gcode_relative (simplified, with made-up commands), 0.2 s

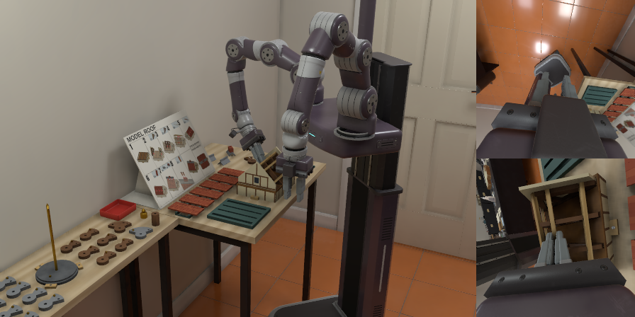R 211 -261 118, -16 72 -67, 52 -52 -68, 7. L 332 345 259, -3 -2 -100, 68 -73 -1, 28. Base. Camera 916 1660 948, -28 -88 -37, -95 30 0

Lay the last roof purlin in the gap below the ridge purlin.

T1 G91 G1 X-0.3 Y0.1 Z-0.7 A0.2 B0.1 C0.1 S16.8
